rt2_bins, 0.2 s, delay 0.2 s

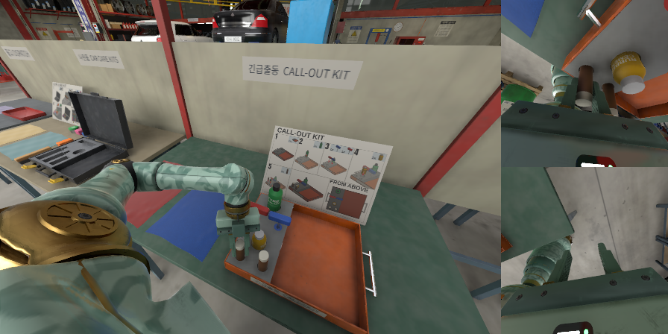R 417 -436 229, 0 -1 -100, 13 -99 1, 50. L 297 223 85, -27 -28 -92, 72 -70 0, 25. Base. Head 40 38. Camera 142 55 562, 60 51 -62, 64 -77 0

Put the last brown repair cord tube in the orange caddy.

0 128 128 128 128 128 128 140 128 128 128 128 128 128 254 128 128 128 128 128
